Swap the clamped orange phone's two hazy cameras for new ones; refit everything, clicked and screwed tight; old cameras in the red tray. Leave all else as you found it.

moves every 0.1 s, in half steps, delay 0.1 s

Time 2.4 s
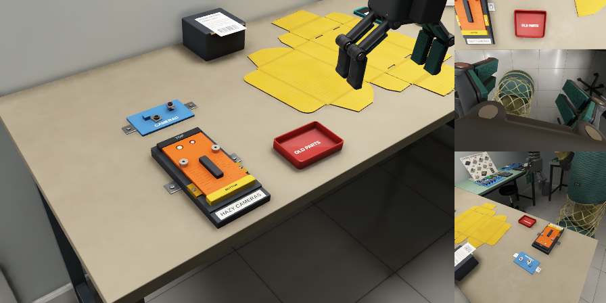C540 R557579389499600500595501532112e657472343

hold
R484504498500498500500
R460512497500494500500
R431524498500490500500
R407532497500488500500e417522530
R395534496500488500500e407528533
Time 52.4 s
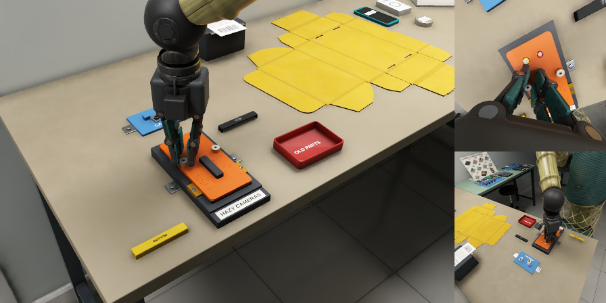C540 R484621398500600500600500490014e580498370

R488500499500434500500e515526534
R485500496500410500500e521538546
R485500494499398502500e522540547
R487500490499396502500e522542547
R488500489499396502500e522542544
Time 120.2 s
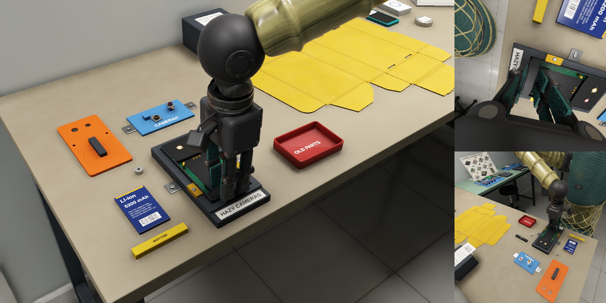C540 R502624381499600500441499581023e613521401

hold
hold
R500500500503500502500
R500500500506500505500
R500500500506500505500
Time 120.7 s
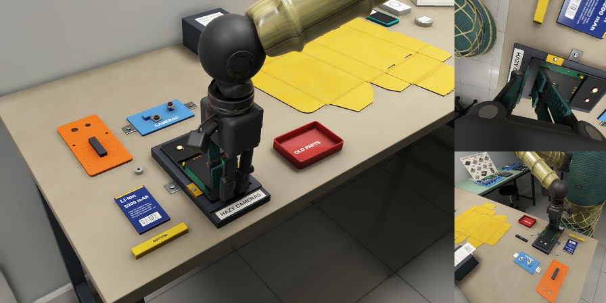C540 R503624381499600501441498581018e613521401

R500500500506500505500e507494498
R500500500506500505500e504496498
hold
hold
hold
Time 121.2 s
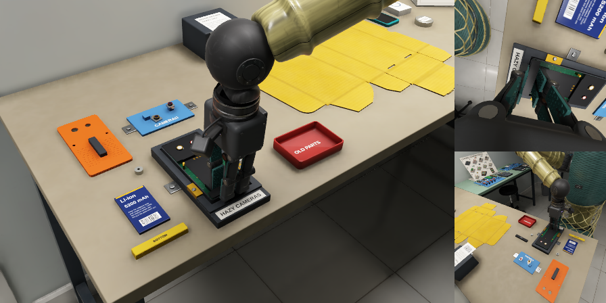C540 R503624381495600506442493581018e614519400

R499494502497500498500
R498488503494500495500
R498484503494500495500
R496478505495500496500
R498478503497500498500
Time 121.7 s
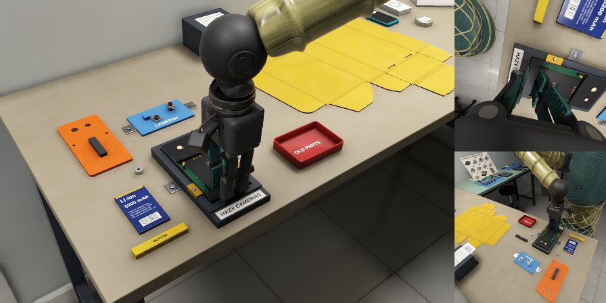C540 R502623381499600501441499581016e613521401

hold
hold
hold
R500500500500500500493
hold
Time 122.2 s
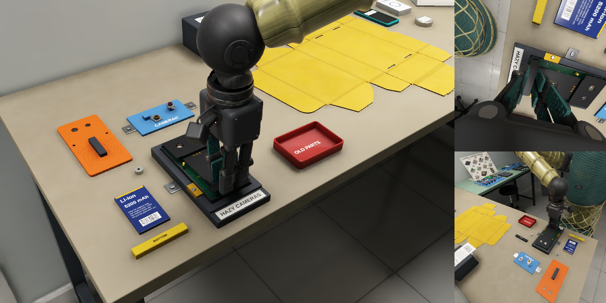C540 R502621381500600500441500581016e613520401

R500500500500500500493
hold
R498496499
R498480499
R499464502e509488494
R500454513e514488495
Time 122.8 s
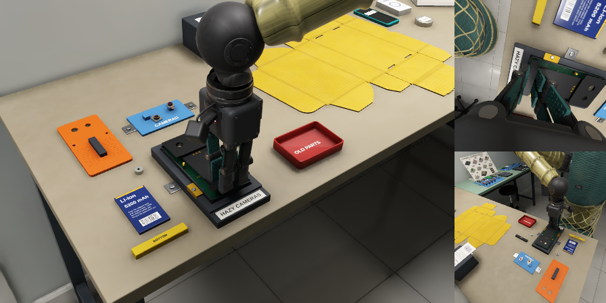C540 R502619381500600500441500581015e614520400

R503456530e517490498
R501474561502500501500e518504506
R502494590e518518513
R501504604502500501500e515526516
R502506607504500501500e514526515
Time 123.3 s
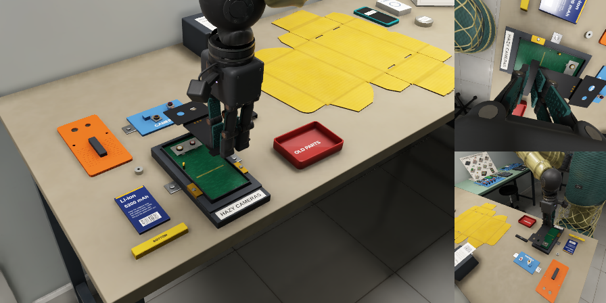C540 R503611394499600500441499581015e618520401

R503506605e508524513
R503506605504500501500e506524512
R503506605503500502500e503526512
R501506604503500502500e499526512
R502508600e494528511
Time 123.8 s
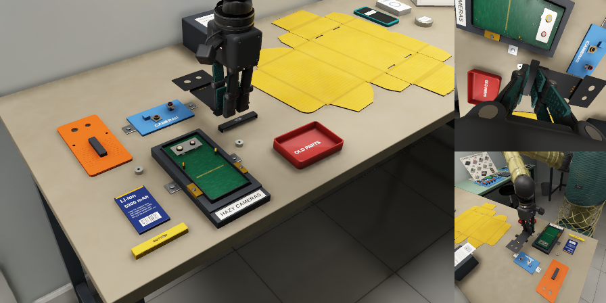C540 R504612424498600502441497581015e621527405

R501516591504500501500e492530511
R500530573
R500544550503500502500
R499554524
R500556507
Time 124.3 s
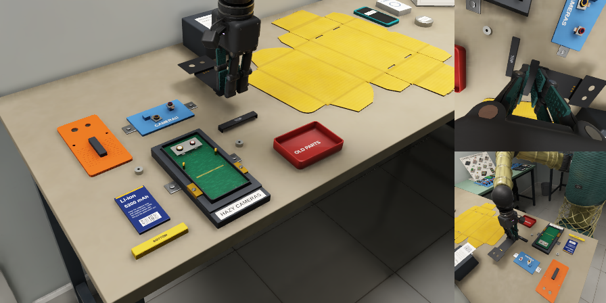C540 R504619446497600503441496581015e618536408

R498544499e497524508
R500530497
R501514498
hold
hold
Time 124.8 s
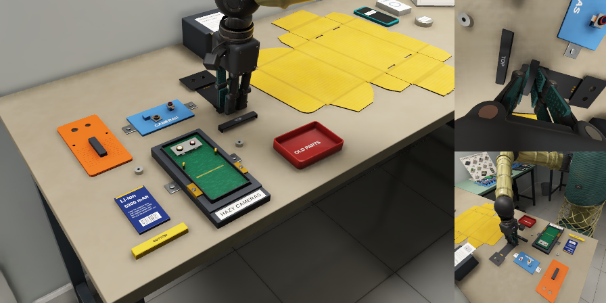C540 R504629447496600504442494581015e617541410

hold
hold
R500502500500500500512
hold
hold
hold
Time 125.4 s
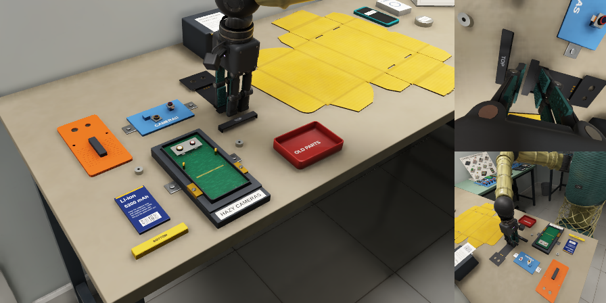C540 R504629447496600504442495581027e617541410

R498492499
R498472499
R496454492501500498500
R492444481502500497500e496472489
R483452462502500494500
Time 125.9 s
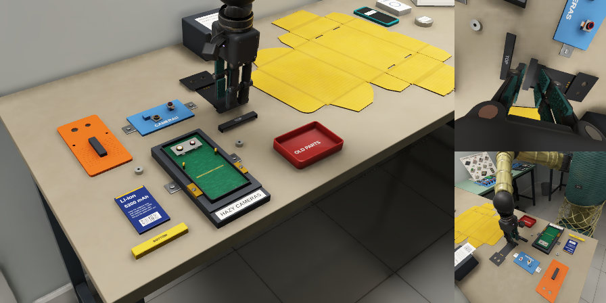C540 R504622446497600505442495581027e617537409

R474464442502500491500
R466478426503500490500
R461486420504500488500e450474477
R460490417504500488500e445478476
R461494415503502490500e445476473
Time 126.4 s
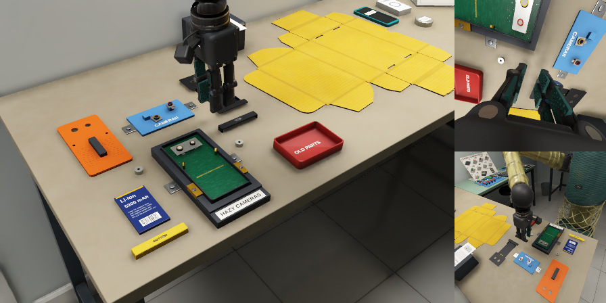C540 R496615430505600507441497581027e608529403

R463498419504502491500e445480473
R466508429504500491500e448490476
R476522452500500493500
R490532480500500497500
R500528497
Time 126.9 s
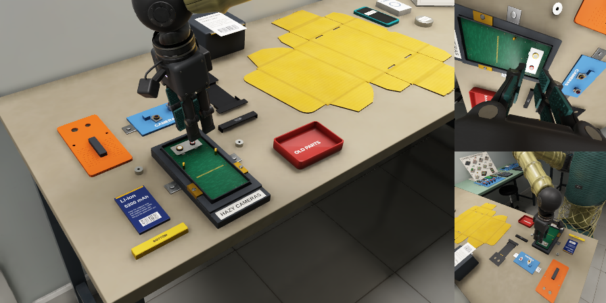C540 R487617410514598510442500581027e594525397

R503514500
hold
hold
hold
R500506500
R498512499
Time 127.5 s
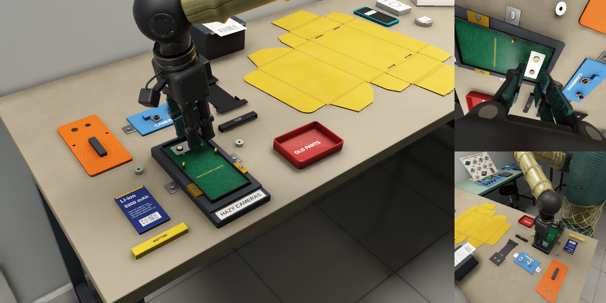C540 R487620410514599510441500581027e594526397

R498514499
R500512500
hold
hold
hold
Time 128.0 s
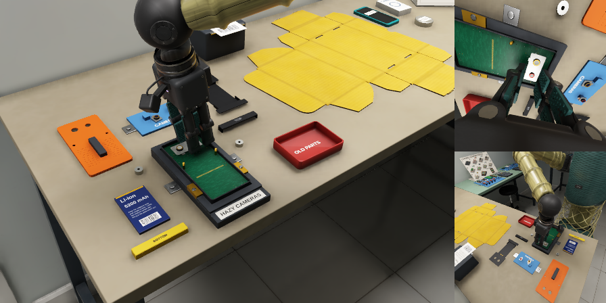C540 R487623410513599510441499581027e593527398

R500504500500500497488
hold
hold
hold
R501502498
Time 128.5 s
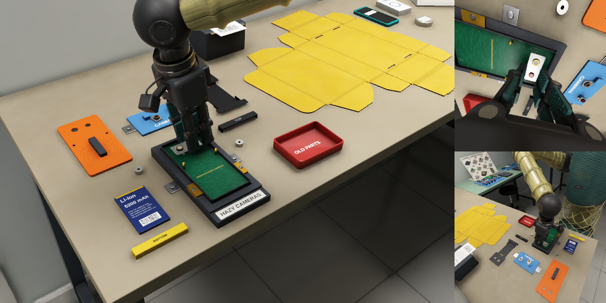C540 R487623410514598510441500581024e593527397

R501490498
R501478498e507494500
R500466500
R503468502
R510468513
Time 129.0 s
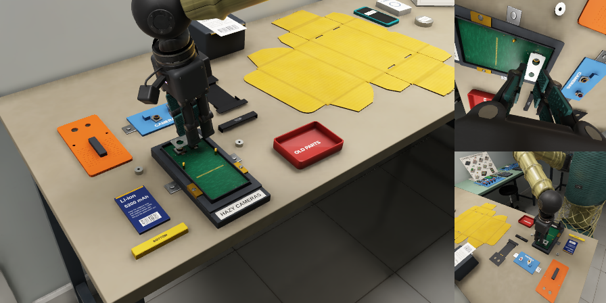C540 R487618410514598510441500581024e593526397

R525466527
R544482548e548498516
R559498568e560508523
R566508575e563510523
R566508572e560510520
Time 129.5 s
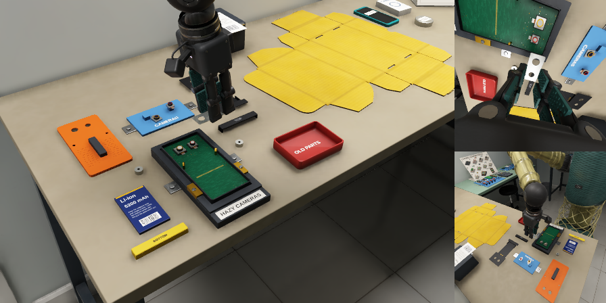C540 R498613422514598510441500581024e603524400

R557518564
R547530554500502500500
R527542531
R512548511e506524512
R500542500e498522509
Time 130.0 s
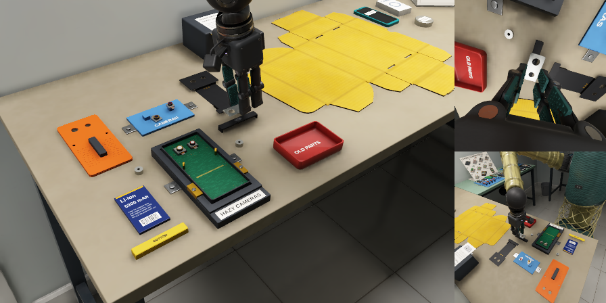C540 R511621436514599510442500582024e614528404

R498528499
R500514497
hold
hold
hold
R500504500500498500510
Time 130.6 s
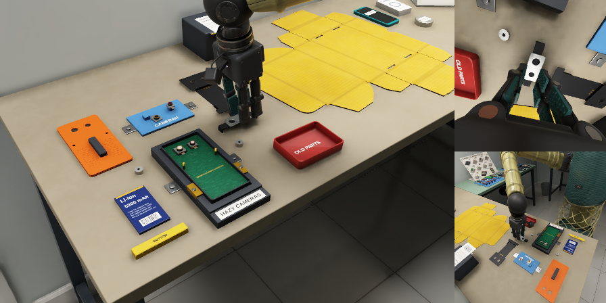C540 R511626436514599510442500582024e614531406

R500504500500498500508
hold
hold
R500488497
R500470500
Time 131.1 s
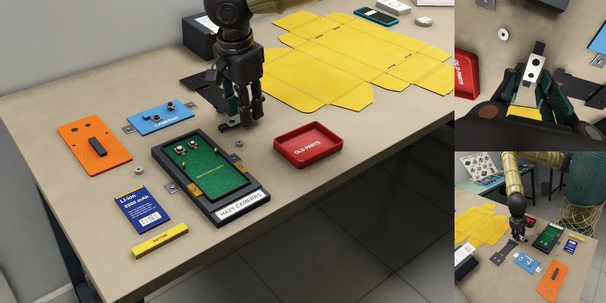C540 R511627436514599510441500581032e614531406

R500456500
R500452500e505482494
R498464499e505490496
hold
R500498500
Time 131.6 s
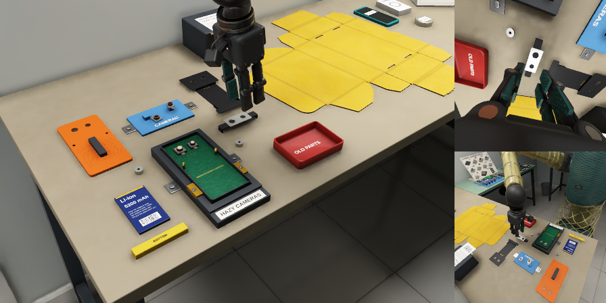C540 R510617436514599510441500581032e615527404

hold
hold
R488500483500520503486
R474498468502542504500
R464496455502558507500e468488489
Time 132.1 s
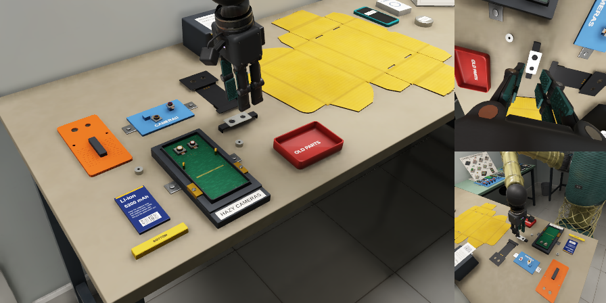C540 R509617434513599509450499587026e615527404

R457494447501568508500e470488487
R456496446501572508500e465484483
R454496445501574508500e466480479
R455496443502574511500e469476479
R457496445502574511500e470476477
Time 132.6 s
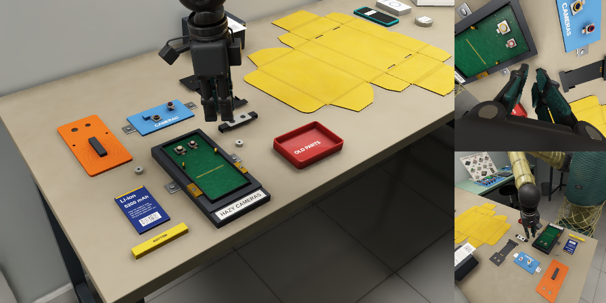C540 R497616419509600503514496599018e605522399

R456496446501574508500e468476476
R456498446501572508500
R457502447501570508500
R462510454501562508500e468478473
R476526472501538506500e478498489
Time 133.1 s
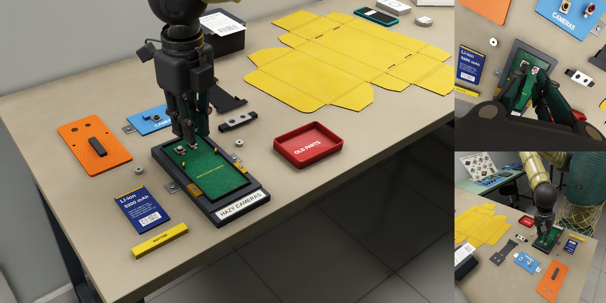C540 R486615406503600500570498572018e595514391

R493538490500514503500
R500526500
hold
hold
hold
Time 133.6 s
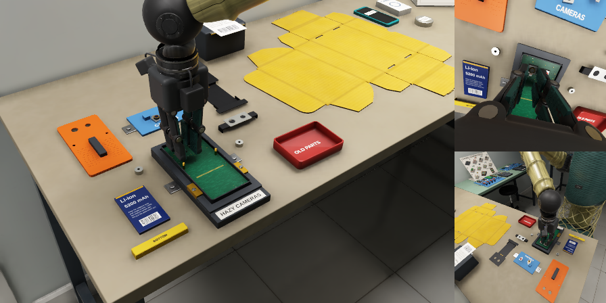C540 R483621402500600500581500559018e592515390

hold
R501506498500500500496
R500510497
R498512499
R499512502
hold
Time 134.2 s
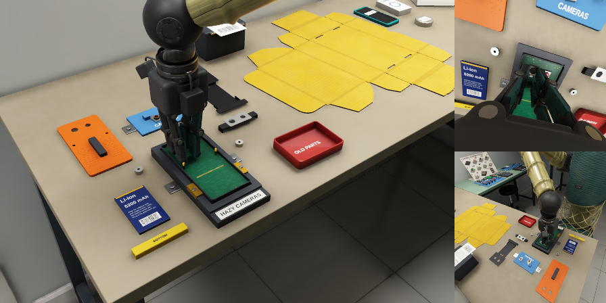C540 R483623402500600500581500559014e591515390

R500504500
hold
hold
R500504500497500500486
hold
R500504500500500500500
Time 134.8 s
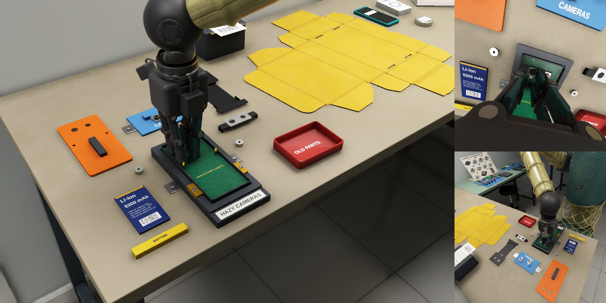C540 R483624402500600499581501559013e591516391

hold
R500496500
R500482500
R500468500
R501460498e510488497
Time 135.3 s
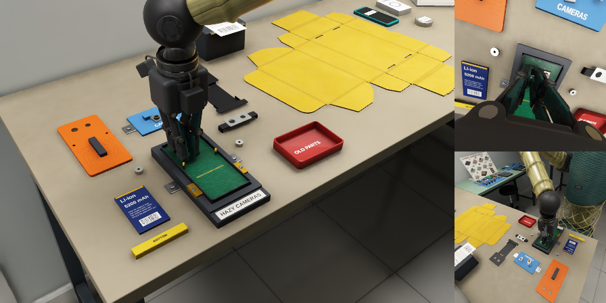C540 R483621403500600500581500559010e592515390

R516466502
R540470510
R566476515
R584490519e576482515
R593500520e584488519
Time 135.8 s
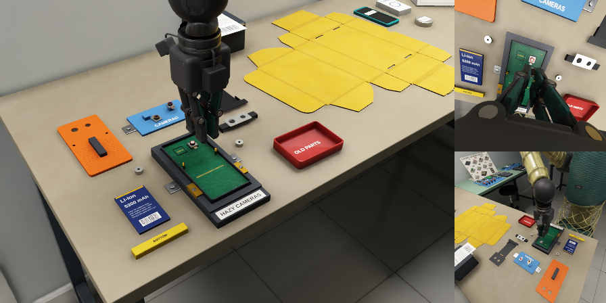C540 R493613405499600500581500559010e601509390

R596504523e585488514
R596500523e586488510
R594500521e585492507
R594502521e586494505
R594500521e586496503
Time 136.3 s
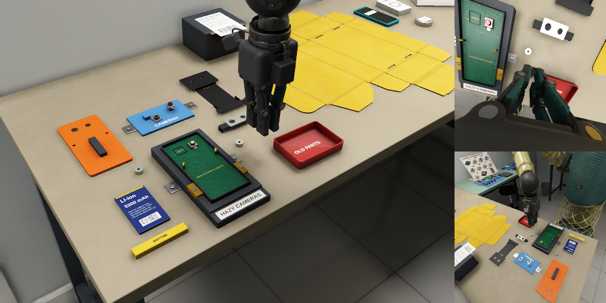C540 R520614411499600500581501559010e625506394

R594502521e584498501
R591506519e580502501
R571518516e559506502
R537530508e522512507
R510530503e500512507
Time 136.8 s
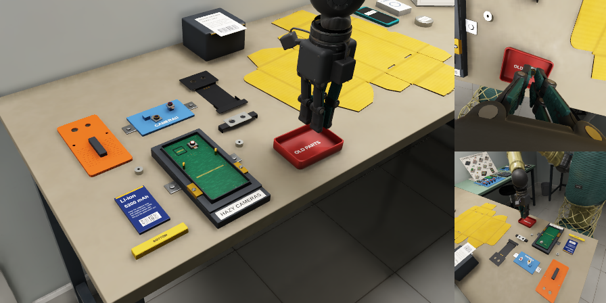C540 R541616415499600500581501559010e648506394

R500516500
R498502499
hold
hold
hold
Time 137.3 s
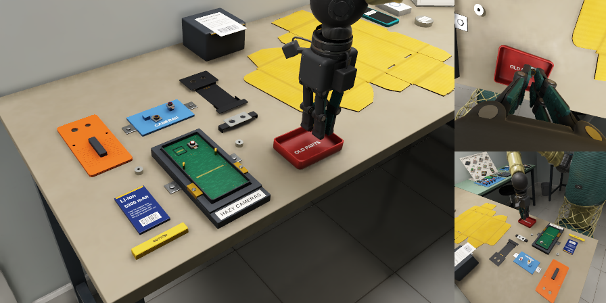C540 R543620416500600500581500559010e648508395

R502518501
R503534502
R502534504
R502524501
hold
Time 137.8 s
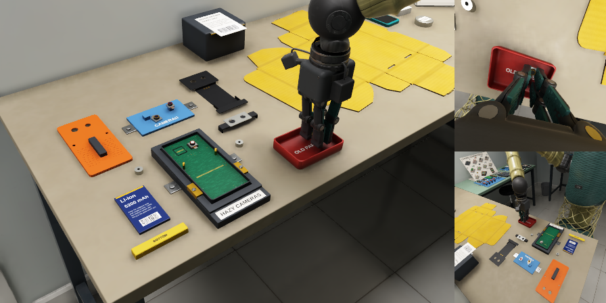C540 R543626417500600500581500559010e646509396

R498502499
hold
hold
R500498500500500500511
hold
hold
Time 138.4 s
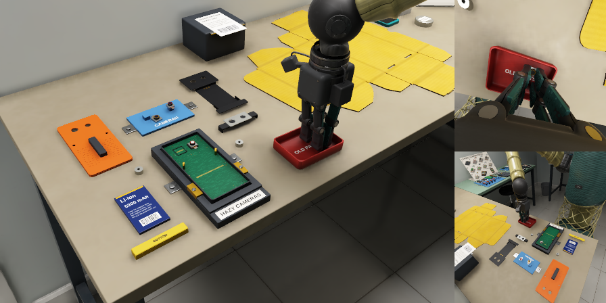C540 R543627416500600500581500559011e646510397

hold
R500496500e503504502
R500480500e510498497
R500462500e512488491
R500452497e512482487
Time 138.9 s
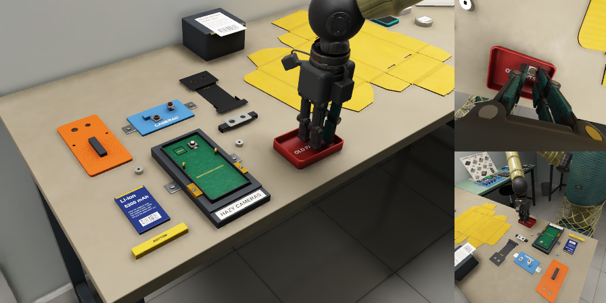C540 R543625417500600500581500559021e647510396

R498454499e511484488
R500474500
R500492500
hold
hold
R476498495500500500496
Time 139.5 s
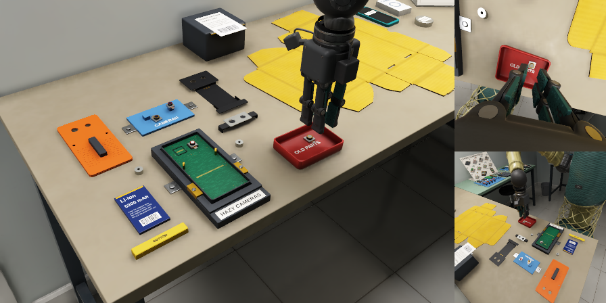C540 R543617417500600500581500559021e649507394

R450498490
R425498486e430500502
R412496483e419504504
R408496483e414504500
R408498483e414506497
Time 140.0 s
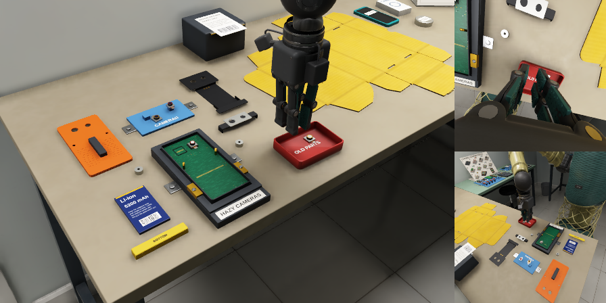C540 R529616414500600500581500559017e635506395

R407498480e415510496
R408496483e418510493
R408496483e417512490
R409498481e420516489
R415504483e424518490
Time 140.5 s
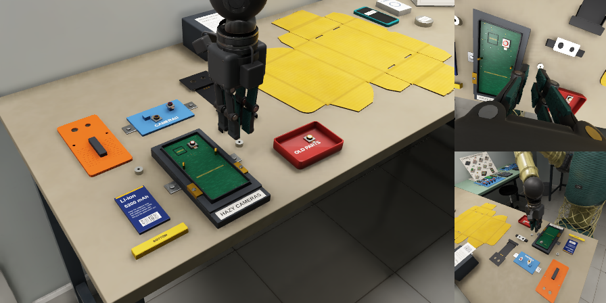C540 R503615409500600500581500559017e611509393

R430516487e435522493
R460528493e458520499
R488534496e482516504
R502522501e496508505
Re502502501
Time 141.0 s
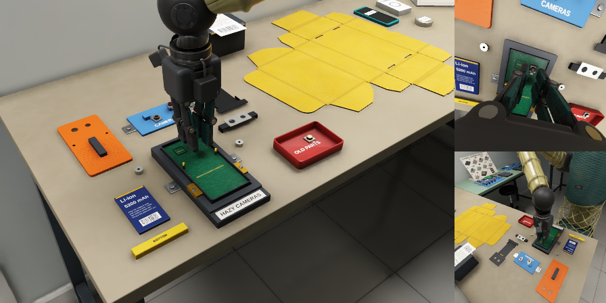C540 R488620406500600500581500559017e597514392

hold
hold
hold
R501506498
R501512498501500498500
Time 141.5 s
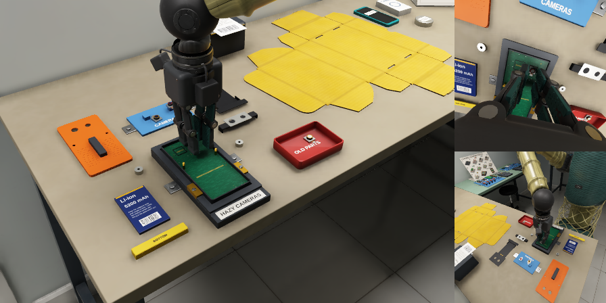C540 R488622406500600500581500559017e597514392

R500516500
R500514500
hold
hold
R498504499
hold
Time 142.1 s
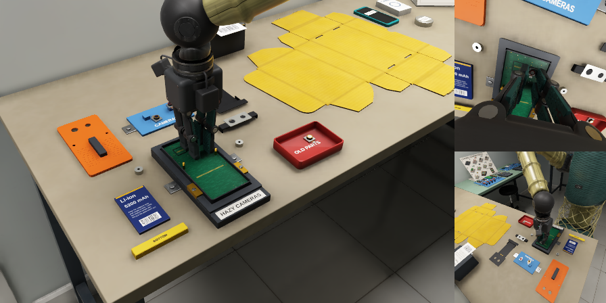C540 R488624406500600500581500559017e596515392

R498504499500500500483
hold
R500504500
hold
R500502500
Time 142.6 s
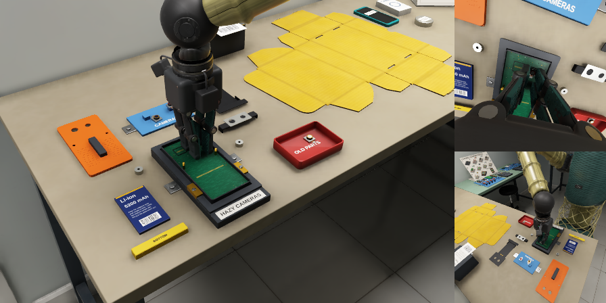C540 R488624406500600500581500559013e596515392

R500488500e504500501
R500472500e508492499
R503462500e511484496
R510458500e519480495
R542468504e544476501
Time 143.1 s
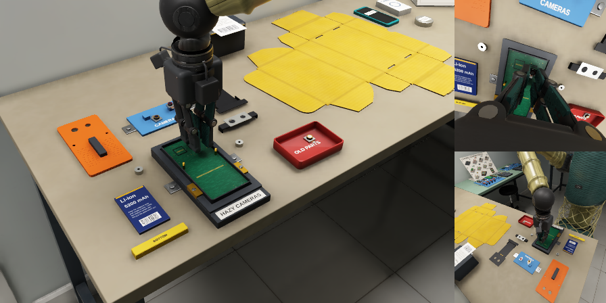C540 R488619406500600500581500559013e597513392

R574478508e572474507
R596488510e588476509
R604496511e594480509
R607498511e597484508
R607500511e598488507
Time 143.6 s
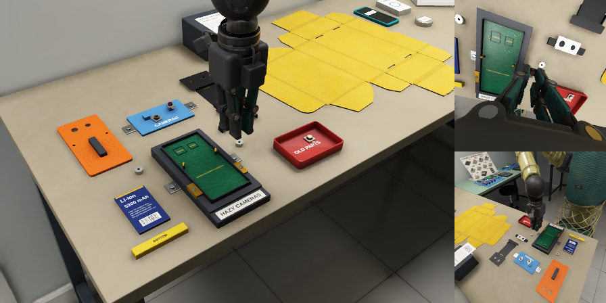C540 R508614408499600501581500559013e617507393

R606502510e596492503
R598506509e587496501
R565522507
R530536503498500499500
R507530500
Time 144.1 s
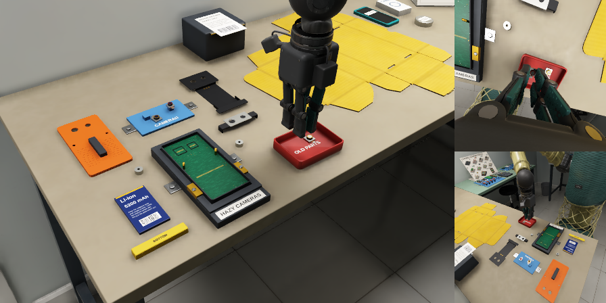C540 R534616411499600500581500559013e641505394

hold
hold
hold
R499520502
R499538502
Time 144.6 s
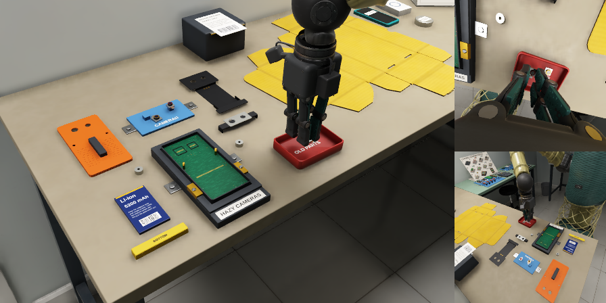C540 R536620411500600500581500559013e641506395

R499538502e489518512
R498526499e494514508
R500512497
R500504500
hold
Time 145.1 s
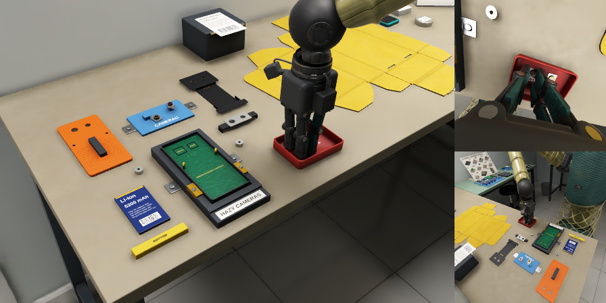C540 R535628411500600500581500559013e638510397

hold
R498500499500500500510
R498498499500500500509
hold
hold
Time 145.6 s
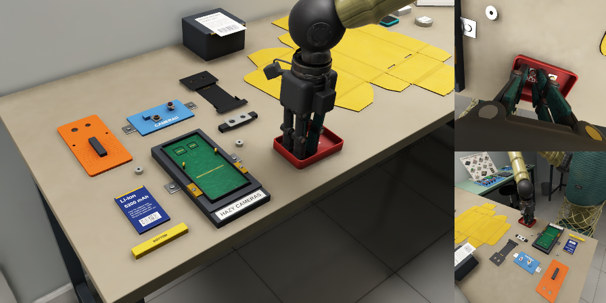C540 R535628411500600500581500559022e638510397

R500496500
R500480500
R494460501
R482450507e497486490
R466450515501502498500e482490494
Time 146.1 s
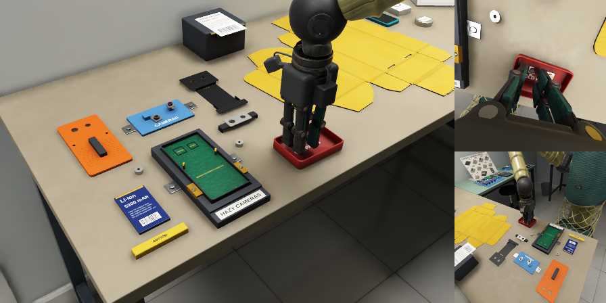C540 R535624412500600500581500559022e639508395

R442466526e453500499
R423482535501502498500e429510504
R413492539502502497500e416518504
R410496539502502497500e412524503
R413498539503502500500e413526502
